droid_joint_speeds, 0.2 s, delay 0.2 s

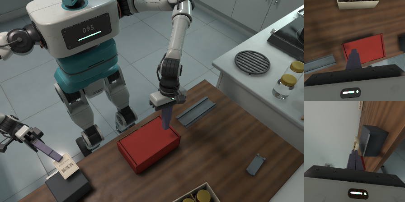R joints 42 95 -98 123 85 44 -106, 434 -330 119, 92 38 -12, -14 2 -99, 0. L joints 112 17 -120 76 -64 62 44, 574 65 152, 16 -16 -98, -11 -98 14, 0. Torso joints 348. Base. Camera 942 -273 928, -50 37 -78, 60 80 0

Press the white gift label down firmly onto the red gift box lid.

[-0.05, -0.78, 0.13, -0.09, 0.42, 0.24, -0.61, 1.00, 0.00, 0.00, 0.00, 0.00, 0.00, 0.00, 0.00, 1.00, 0.000, 0.000, 0.000, 0.00]
